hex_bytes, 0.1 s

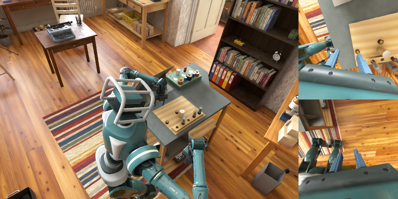R 291 1068 549, -1 100 0, 70 1 -72, 34. L 132 1092 1055, -1 100 1, 98 1 21, 53. Base. Camera 1282, 4 70 71, 100 -5 0

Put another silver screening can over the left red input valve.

800800800800800800AFD7F690B85A800800800848800800800
